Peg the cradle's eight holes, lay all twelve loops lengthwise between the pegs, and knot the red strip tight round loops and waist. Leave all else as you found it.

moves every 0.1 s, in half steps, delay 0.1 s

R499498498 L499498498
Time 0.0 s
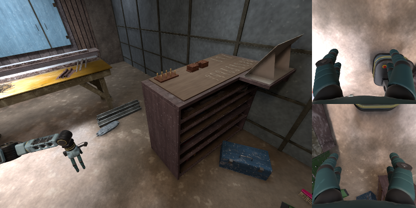C535 R413702289500600500450500586112t519434631i519566631m481566631r481434631e403653214 L355702389500600500550500413112t519566631i519434631m481434631r481566631e280653374

R499496498 L500496498
R500490500e500492502 L500490498e502492500
R500480500e500480502 L500480500e502482500
R500470500e500468502 L498468500e502470499
R499460498e500458500 L499458498e502460499
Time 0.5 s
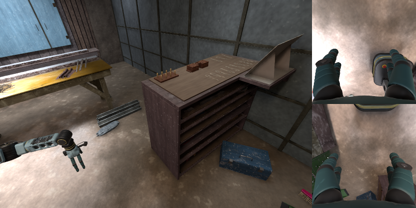C535 R413700290500600500450500587112t519434631i519566631m481566631r481434631e403652214 L355701389500600500550500414112t519566631i519434631m481434631r481566631e280652374

R499450498e500452500 L499448498e502452500
R499440498e502448500 L499440498e502448500
R499436498e501446502 L498436500e502448500
R500440498e501446502 L499442498e502448500
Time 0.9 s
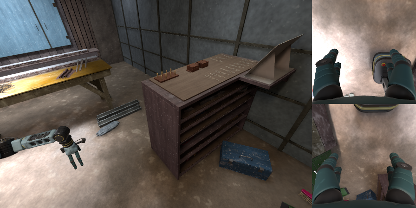C535 R413692289500600500450500587112t519434631i519566631m481566631r481434631e404644214 L355693389500600500550500414112t519566631i519434631m481434631r481566631e280644374

R500446498e500448502 L500446498e504448501
R500450498e500450502 L500448498e502450500
R498450500e500450502 L500446500e502450500
R498450500e500450502 L499450498e502452499
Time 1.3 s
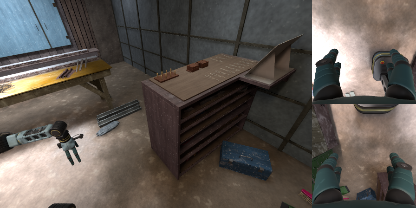C535 R413682289500600500450500587112t519434631i519566631m481566631r481434631e404635214 L355683389500600500550500414112t519566631i519434631m481434631r481566631e280634374

R498448500e500448502 L499448498e502450499
R499446498e500448500 L499446498e502448499
R499444498e500446500 L499444498e502448500
R499446498e500448500 L499446498e502448500
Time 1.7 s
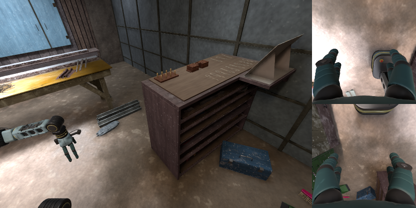C535 R413673290500600500450500586112t519434631i519566631m481566631r481434631e404626214 L355674389500600500550500414112t519566631i519434631m481434631r481566631e280625374

R500450498e500450502 L499450498e502450499
R500450498e500448502 L498448500e502450499
R500448498e500448502 L500446500e502448499
R499444498e500446502 L500444498e504446501
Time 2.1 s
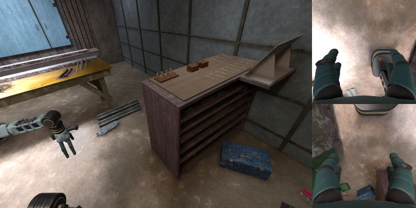C535 R413664289500600500450500587112t519434631i519566631m481566631r481434631e404616214 L355665389500600500550500414112t519566631i519434631m481434631r481566631e280616374

R499444498e500446502 L500444498e502448500
R499446498e500448502 L499446498e502448500
R499450498e500448502 L499448498e502450499
R499448498e500448502 L499448498e502448499
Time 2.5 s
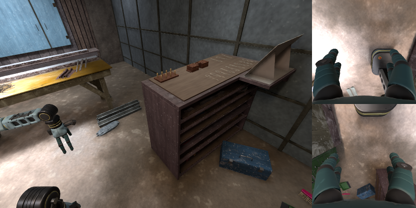C535 R413654289500600500450500586112t519434631i519566631m481566631r481434631e404607214 L355655390500600500550500414112t519566631i519434631m481434631r481566631e280607374

R499446498e500446502 L499444498e502448499
R500444498e501446502 L499444498e502446500
R500446498e501446502 L499444498e502448500
R499448498e501448502 L499448498e502450500
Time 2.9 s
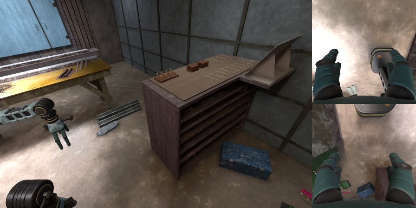C535 R413645289500600500450500586112t519434631i519566631m481566631r481434631e404598214 L355646389500600500550500414112t519566631i519434631m481434631r481566631e280598374

R498454500e500450502 L499452498e502452499
R498462500e498454501 L499460498e503454497
R499472498e498464501 L499470498e503464497
R499482498
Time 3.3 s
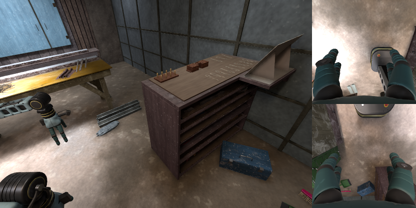C535 R413637290500600500450500587112t519434631i519566631m481566631r481434631e404589214 L355637389500600500550500414112t519566631i519434631m481434631r481566631e280589374

hold
L500496500
hold
hold
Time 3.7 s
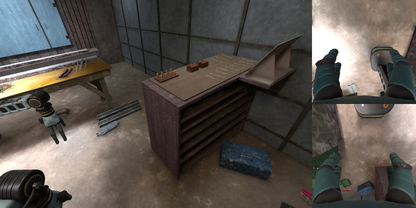C535 R413635290500600500450500586112t519434631i519566631m481566631r481434631e403586214 L355636389500600500550500413112t519566631i519434631m481434631r481566631e280586374

hold
E501503
E509521
E523551
E538585
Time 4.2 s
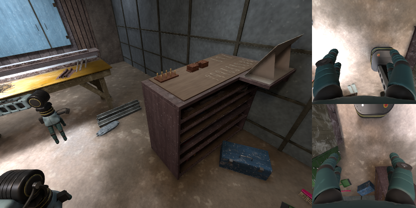C535 R413635290500600500450500586112t519434631i519566631m481566631r481434631e403586214 L355636390500600500550500414112t519566631i519434631m481434631r481566631e280586374

E549609
E552615
E546601
L499498497 E532570
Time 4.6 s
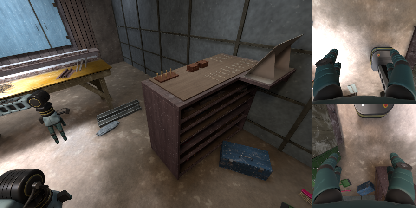C535 R413635290500600500450500586112t519434631i519566631m481566631r481434631e403586214 L355636390500600500550500414112t519566631i519434631m481434631r481566631e280586374

hold
hold
hold
hold
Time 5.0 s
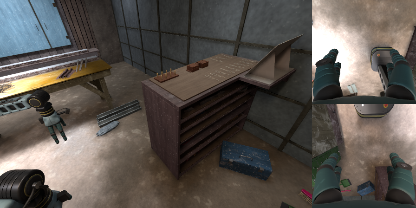C535 R413635290500600500450500586112t519434631i519566631m481566631r481434631e403586214 L355636390500600500550500414112t519566631i519434631m481434631r481566631e280586374

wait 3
R497500498502500501500
R485504503507498508500
R464508509518496520500
R441508514532492532500e478532471
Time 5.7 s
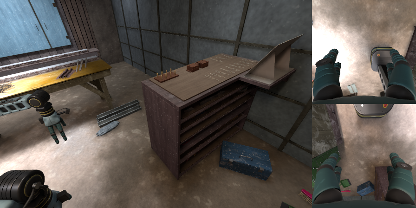C535 R413635290499600501450499586112t519434631i519566631m481566631r481434631e403587214 L355636390500600500550500414112t519566631i519434631m481434631r481566631e280586374

R422502519544492544500e466546455
R411490522556494551500e453554442
R411472522569500556500e442554429
R424450516579508555500e431552416
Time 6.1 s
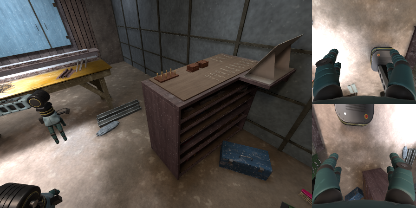C535 R400636294475594523450467580112t519434631i519566631m481566631r481434631e398593207 L355636390500600500550500414112t519566631i519434631m481434631r481566631e280586374

R446426506585516552500e421546405
R473408491588528544500
R502396473586538536500
R526390455579546527500
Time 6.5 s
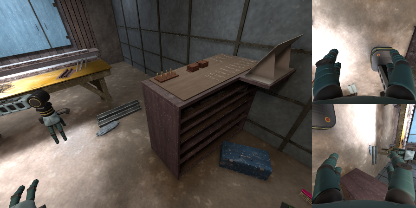C535 R389624297454561565473421555112t519434631i519566631m481566631r481434631e385602191 L355636390500600500550500414112t519566631i519434631m481434631r481566631e280586374

R546392441570552520500e410488399
R555400433559554514500e418474406
R557410429547554507500e427462414
R555422430536550502500e437458426
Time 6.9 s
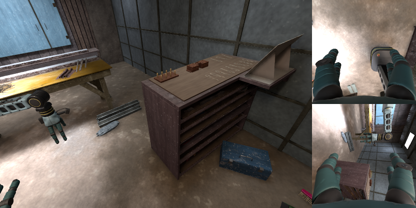C535 R395605289472521594496402521112t519434631i519566631m481566631r481434631e370600173 L355635389500600500550500414112t519566631i519434631m481434631r481566631e280586374

R548436438527544502500e447458439
R537448448519538499500e460460454
R529462459512530500500e470466464
R519472472507522500500e479476476
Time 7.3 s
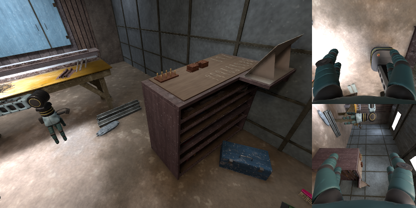C535 R405592278499504600500400504112t519434631i519566631m481566631r481434631e361592161 L355635389500600500550500414112t519566631i519434631m481434631r481566631e280586374

R510484483e488486488
Re493496496
R500498496503502499500
hold
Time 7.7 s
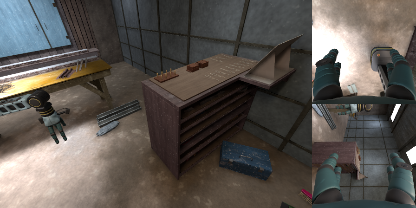C535 R407589274508501600500400501112t519434631i519566631m481566631r481434631e358589157 L355635389500600500550500414112t519566631i519434631m481434631r481566631e280586374

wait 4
R498498499
R497498498
hold
hold
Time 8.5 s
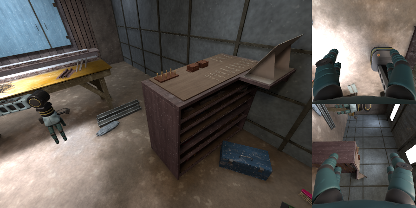C535 R407588274509500600500400500112t519434631i519566631m481566631r481434631e357589158 L355636389500600500550500414112t519566631i519434631m481434631r481566631e280586374

hold
R498496499t500508500i500492500m500492500r500508500
Rt500512500i500488500m500488500r500512500
R498496499t500511500i500489500m500489500r500511500
Rt500511500i500489500m500489500r500511500
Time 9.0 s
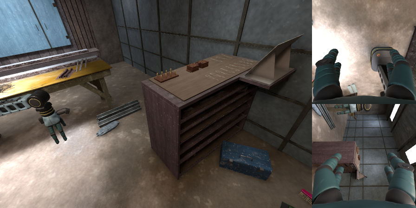C535 R407588274509500600500400500098t519444631i519557632m481557632r481443632e357589158 L355636389500600500550500414112t519566631i519434631m481434631r481566631e280586374

Rt500511500i500489500m500489500r500511500
Rt500511500i500489500m500489500r500511500
Rt500510500i500489500m500489500r500510500
Rt500504500i500496500m500496500r500504500
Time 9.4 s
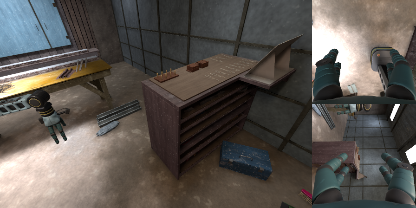C535 R407588274509500600500400500072t519457631i519545632m481545632r481455632e357589158 L355636389500600500550500414112t519566631i519434631m481434631r481566631e280586374

Rt500504500i500496500m500496500r500504500
Ri500496500m500496500r500504500 L501498498503506499500
Rt500506499i500490499m500490499r500510499 L504496498504516498500
Rt500501500i500498500m500498500r500502500 L507492495508530498500
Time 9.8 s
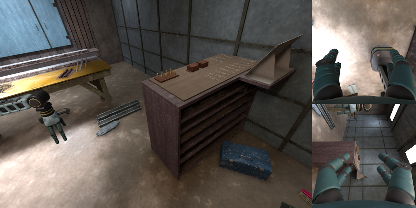C535 R407588274509500600500400500062t519462631i519539632m481539632r481460632e357589158 L355635389500600501549501413112t519566631i519434631m481434631r481566631e280586374

L511490493512546495500
Rt500498500m500502500r500498500 L517486491516560496500e501502498
Ri500501500 L526482492522574494500e501504498
L540476495531588490500e503502499
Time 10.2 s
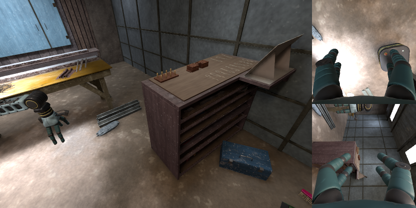C535 R407588274509500600500400500059t519462631i519538631m481538631r481462631e357589158 L358634389503600508522507403112t519566631i519434631m481434631r481566631e280585374

L562468501546604485500
L588450507564618477500
L612428507585632473500
L628404491602644471500
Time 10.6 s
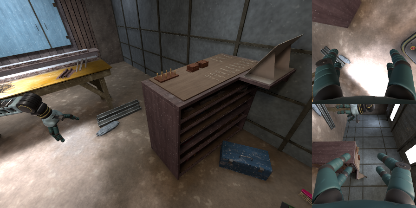C535 R407588274509500600500400500060t519462631i519538631m481538631r481462631e357589158 L370627390524593529463536415112t519566631i519434631m481434631r481566631e281585375

L634380460622654474500
L634358425639656468500
L619350391642646458500e488462516
L593344355640638447500e487456518
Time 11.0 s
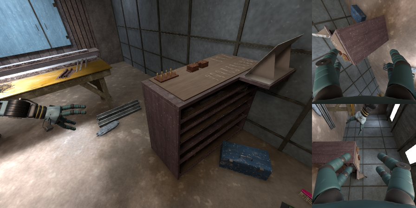C535 R407588274509500600500400500060t519462631i519538631m481538631r481462631e357589158 L395606383573555540435575514112t519566631i519434631m481434631r481566631e280581377

L560332325634626437500e490454517
R498498499 L521328301630616432500e494460515
L480346287627608433500e496466511
L445392285627602440500e499468509
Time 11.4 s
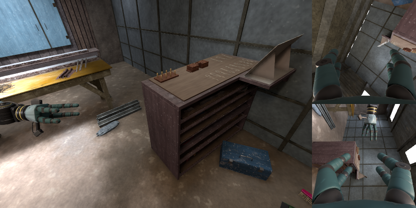C535 R407588274509500600500400500060t519462631i519538631m481538631r481462631e357589158 L406576352600504496502538592112t519566631i519434631m481434631r481566631e279573380

L420446299630596448500
L409500327630586460500e500472507
L407542362628576468500e501476505
L414572406625564476500e499476506
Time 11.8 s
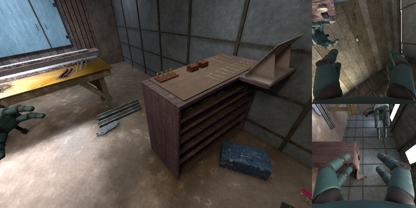C535 R407588274509500600500400500060t519462631i519538631m481538631r481462631e357589158 L392567317582501443552458575112t519566631i519434631m481434631r481566631e278567382

L425586445619552482500e500480504
L440588484610540485500
L455580511599530488500
L467566529588520491500
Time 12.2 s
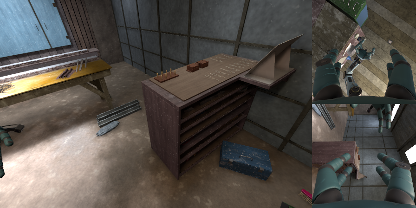C535 R407588274509500600500400500060t519462631i519538631m481538631r481462631e357589158 L379582308565538434558420512112t519566631i519434631m481434631r481566631e278563383

L476552537574514492500
L485538538559508495500
L491526532544506496500
L494514522529502498500
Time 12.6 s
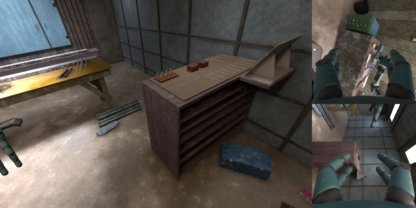C535 R407588274509500600500400500060t519462631i519538631m481538631r481462631e357589158 L376592314563560450554421471112t519566631i519434631m481434631r481566631e277561383

L497506512517500498500
hold
hold
hold
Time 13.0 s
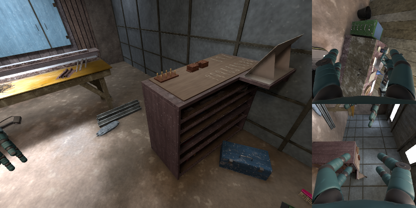C535 R407588274509500600500400500060t519462631i519538631m481538631r481462631e357589158 L375593317563564456553423463112t519566631i519434631m481434631r481566631e277560383

hold
hold
L497498498
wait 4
B502502500
B505506500
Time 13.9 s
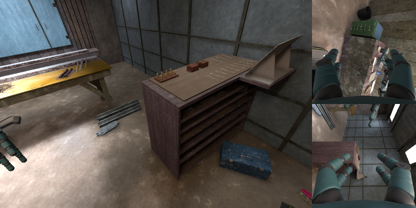C535 R407588274509500600500400500060t519462631i519538631m481538631r481462631e357589158 L375593317563564456553423463112t519566631i519434631m481434631r481566631e277560383

L497500501 B508510500
B511514501
B515518501
B518522501
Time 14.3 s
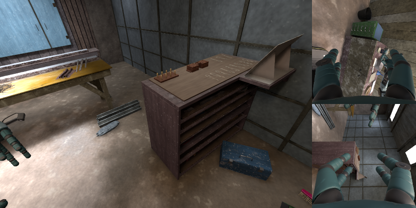C535 R408588280509500600500400500060t519462631i519538631m481538631r481462631e358589162 L376593322563564457553424463112t519566631i519434631m481434631r481566631e278560388

B521525501
B523528501
B526532501
B528535501
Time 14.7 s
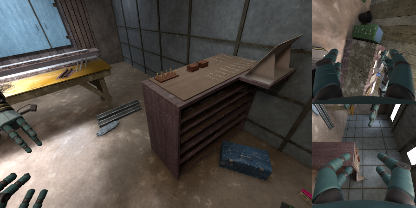C535 R411588294508500600500400500060t519462631i519538631m481538631r481462631e361589176 L378593336563564457553424463112t519566631i519434631m481434631r481566631e279560401

B531538502
B534541502
B536544502
B538547502
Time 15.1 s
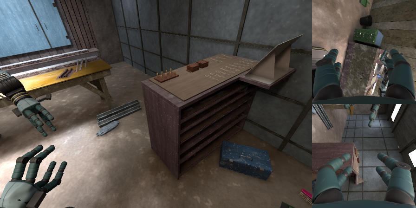C535 R414588316508500600500400500060t519462631i519538631m481538631r481462631e364589196 L381593358563564457553423463112t519566631i519434631m481434631r481566631e282560421

B540549502
B542551502
B543553502
B545555502
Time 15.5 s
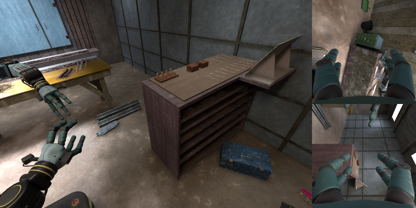C535 R418588343507500600500400500060t519462631i519538631m481538631r481462631e369589222 L385593385564564457553423464112t519566631i519434631m481434631r481566631e285560446

B546556502
B547557502
B548559503
B549560503
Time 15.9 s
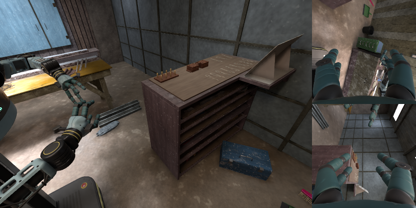C535 R422588374507500600500400500060t519462631i519538631m481538631r481462631e374589253 L389593416564564458554423464112t519566631i519434631m481434631r481566631e289560476

B549560502
B549560502
B549560502
B549560503
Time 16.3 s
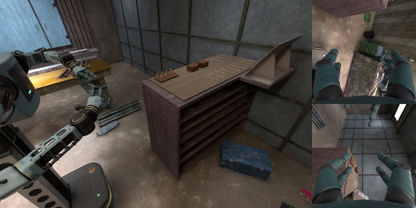C535 R426588407506500600500400500060t519462631i519538631m481538631r481462631e379589285 L393593449564564458554423465112t519566631i519434631m481434631r481566631e292560508

B548560503
B548559502
B547558502
B547557502
